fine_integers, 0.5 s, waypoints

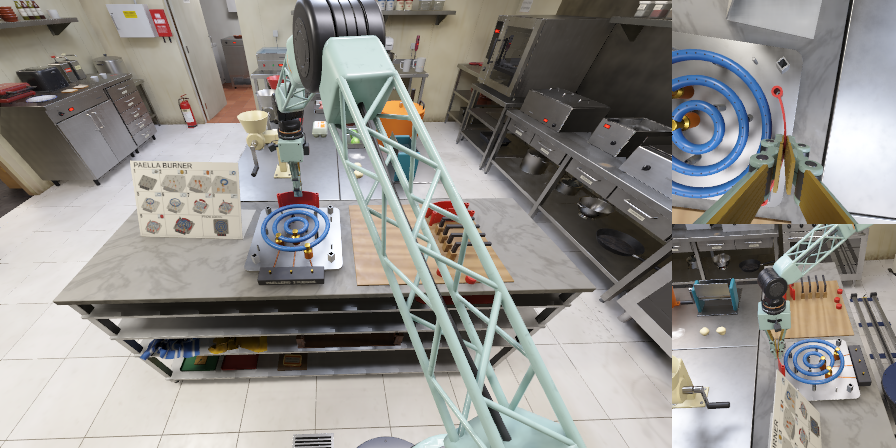R 943 343 127, 1 0 -100, 100 0 1, 3. Camera 64 208 726, 74 -2 -67, -3 -100 0
94347,34278,12717,22100,22200,53,309

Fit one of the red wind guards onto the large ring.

94608,34291,11616,22242,22149,-43,0
